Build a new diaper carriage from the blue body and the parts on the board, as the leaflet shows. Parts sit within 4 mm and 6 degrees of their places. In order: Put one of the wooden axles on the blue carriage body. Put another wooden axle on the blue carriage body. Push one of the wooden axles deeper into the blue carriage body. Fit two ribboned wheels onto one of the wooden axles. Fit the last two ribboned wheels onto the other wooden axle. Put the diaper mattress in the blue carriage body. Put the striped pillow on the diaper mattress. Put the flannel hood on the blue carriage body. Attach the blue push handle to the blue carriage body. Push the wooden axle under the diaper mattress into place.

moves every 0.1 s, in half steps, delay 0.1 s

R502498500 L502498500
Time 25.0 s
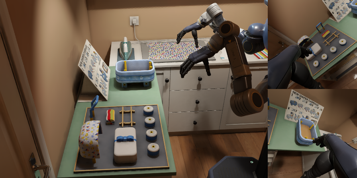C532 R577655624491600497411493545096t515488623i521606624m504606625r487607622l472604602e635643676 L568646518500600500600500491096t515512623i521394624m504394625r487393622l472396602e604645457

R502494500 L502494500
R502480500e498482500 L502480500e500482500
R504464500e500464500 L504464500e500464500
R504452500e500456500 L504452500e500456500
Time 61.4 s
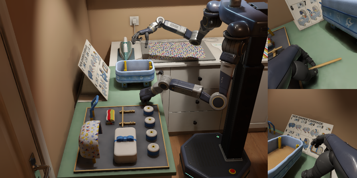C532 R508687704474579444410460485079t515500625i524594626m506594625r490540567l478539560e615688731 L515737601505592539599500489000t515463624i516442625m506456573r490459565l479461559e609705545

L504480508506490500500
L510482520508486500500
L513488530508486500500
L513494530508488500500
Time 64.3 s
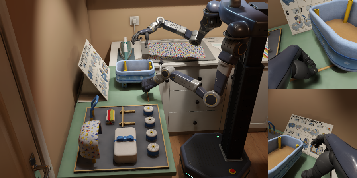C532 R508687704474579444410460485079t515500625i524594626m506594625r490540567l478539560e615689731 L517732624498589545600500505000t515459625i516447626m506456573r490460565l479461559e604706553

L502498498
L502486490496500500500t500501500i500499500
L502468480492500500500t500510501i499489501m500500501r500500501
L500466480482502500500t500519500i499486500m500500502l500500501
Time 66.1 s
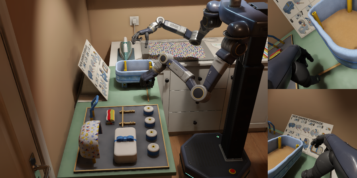C532 R508687704474579444410460485079t515500625i524594626m506594625r490540567l478539560e615689731 L516723618500599510600499503027t515482625i515424626m506456574r490460566l479461559e587697553

Lt500522497i500480497
hold
hold
hold
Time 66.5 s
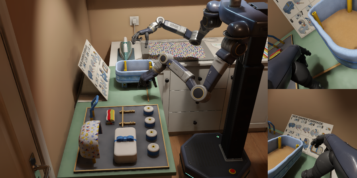C532 R508687704474579444410460485079t515500625i524594626m506594625r490540567l478539560e615689731 L516723618500599510600499503068t515509624i515397624m506456574r490460566l479461559e587697553

L506524498t500499500i500502500e510506494
L508550498500502502500t500491501i500510501e522512495
L506552498t500485501i500512501
L504542498t500485498i500510500
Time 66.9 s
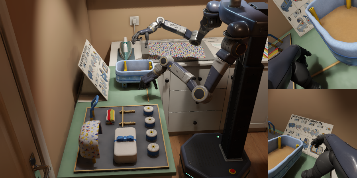C532 R508687704474579444410460485079t515500625i524594626m506594625r490540567l478539560e615689731 L517727618500599510600500503069t515511623i515399625m506456574r490460566l479461559e589699552

L502524500t500487492i500509491
Lt501487483i500510485
L502498498t501490485i501510483
Lt501489490i501510490
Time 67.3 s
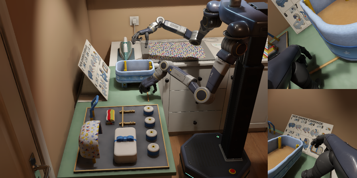C532 R508687704474579444410460485079t515500625i524594626m506594625r490540567l478539560e615689731 L517735619500599510600500502042t515492620i515415622m506456574r490460566l479461559e592700552

Lt501489496i502511496
Lt501490499i501510499
Lt501491500i501508500
Lt501494500i501505500
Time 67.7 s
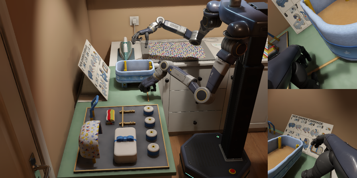C532 R508687704474579444410460485079t515500625i524594626m506594625r490540567l478539560e615689731 L517734618499599510600500502021t517478607i517428608m506456574r490460566l479461559e592701552

Lt501496500i501504500
Lt499507499m500500499r500500499
Lt500502500i500502500m500501500r499500500
Lt500499500r499500500
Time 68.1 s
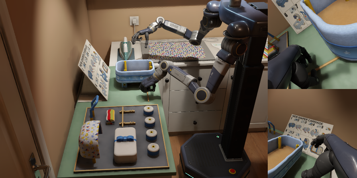C532 R508687704474579444410460485079t515500625i524594626m506594625r490540567l478539560e615689731 L517734618500599510600500502011t518472607i518435608m506456574r490460566l479461559e592701552

Lt500497500r500500501
Lt500496500r501500500
Lt500501500i500501500m500499499
Lt500501500i500500499m500499500
L502500498t500499500i500500499
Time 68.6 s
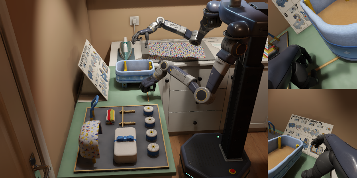C532 R508687704474579444410460485079t515500625i524594626m506594625r490540567l478539560e615689731 L517734618499599510600500502010t517471607i518437608m506457574r490460566l479461559e592701552

L500512498i500499500
L500528498i500500501
L500532498
L502528496
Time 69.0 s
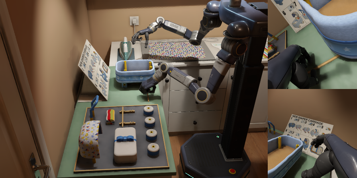C532 R508687704474579444410460485079t515500625i524594626m506594625r490540567l478539560e615689731 L517739618500599510600500502009t517470607i518436608m506456574r490460566l479461559e593701553

L502520496
L502514498502500500500
hold
L502502498
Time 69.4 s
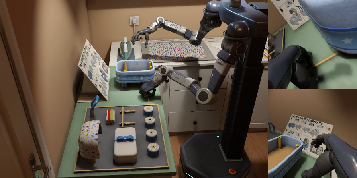C532 R508687704474579444410460485079t515500625i524594626m506594625r490540567l478539560e615689731 L517743618500599511600500502009t517470607i518436608m506456574r490460566l479461559e595702553

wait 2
Lt500499500i500502500
Lt500496500i500505500
Li500505500
Lt500496500i501505500
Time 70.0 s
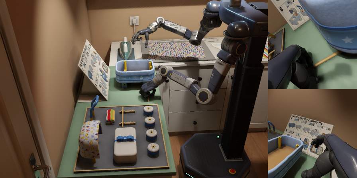C532 R508687704474579444410460485079t515500625i524594626m506594625r490540567l478539560e615689731 L517743618500599511600500502005t517468607i518439608m506456574r490460566l479461559e595702553

Li501506500
Lt500498500
Lt500498500i500505500
Lt500499500i500501500
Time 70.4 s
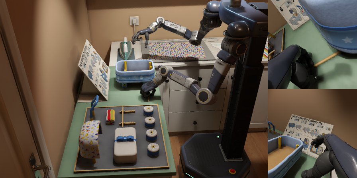C532 R508687704474579444410460485079t515500625i524594626m506594625r490540567l478539560e615689731 L517743618500599511600500502000t517465607i519445608m506456574r490460566l479461559e595702553

Lt500500498i500502498m500500499
Lt501498497i501504497m500500497r500500497l500500497
hold
Lt501497499m500500497l501500497
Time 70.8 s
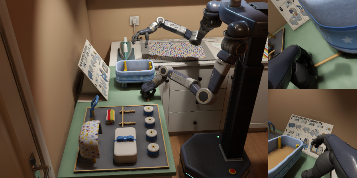C532 R508687704474579444410460485079t515500625i524594626m506594625r490540567l478539560e615689731 L517743618500599511600500502000t518465605i519447607m506456572r491460564l479461558e595702553

Lm500500497r500500497l501499498
Lm500500497l501499498
Lt500497499i500503499m500500497r499500497l500500498
Lm500500497r499500497l500500498
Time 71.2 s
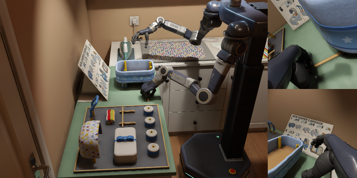C532 R508687704474579444410460485079t515500625i524594626m506594625r490540567l478539560e615689731 L517743618500599511600500502000t518465606i519447607m507456569r491460561l479460555e595702553

L502494498
L502490496t500496499i501504498m500500497r500499498l500499498
L502484490
L502482482
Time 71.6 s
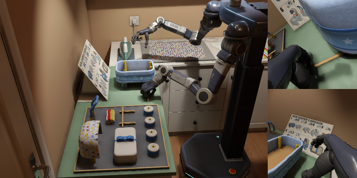C532 R508687704474579444410460485079t515500625i524594626m506594625r490540567l478539560e615689731 L517742618500599511600500502000t518464606i519447608m507456565r490460558l479460553e595702553

L503482472r500498499
L503484460e510498480
L503488456
L501494456
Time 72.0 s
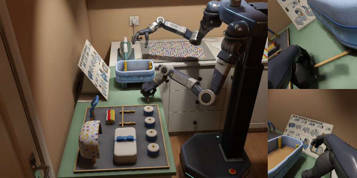C532 R508687704474579444410460485079t515500625i524594626m506594625r490540567l478539560e615688731 L517738612500599511600500502000t517464606i519447608m507456564r490458557l479459552e597703550

L503498466
L503498476
L502500486
hold
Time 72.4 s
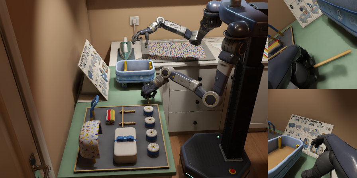C532 R508687704474579444410460485079t515500625i524594626m506594625r490540567l478539560e615688731 L517738605500599511600500502000t517464606i519447608m507456564r490458557l479459552e602703548

hold
L502506512500494500500
L499512524500488500500
L499514524500488500500
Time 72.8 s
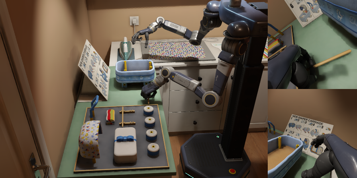C532 R508687704474579444410460485079t515500625i524594626m506594625r490540567l478539560e615688731 L517738605500599511600500504000t517464606i519447608m507456564r490458557l479459552e601704548

L500512516500490500500
L502514508
L504514502
L504508500
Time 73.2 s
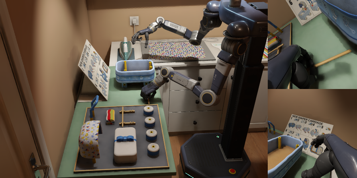C532 R508687704474579444410460485079t515500625i524594626m506594625r490540567l478539560e615688731 L517742610499599511599500511000t517464606i519447608m507456564r490458557l479459552e599704551

hold
hold
L500492498
L500484498
L502480498
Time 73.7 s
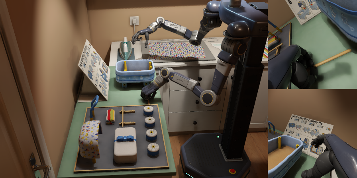C532 R508687704474579444410460485079t515500625i524594626m506594625r490540567l478539560e615688731 L517742610499599511599500511000t517464606i519447608m507456564r490458557l479459552e600704551

L504480498
L502482498
L502486498
L502492498
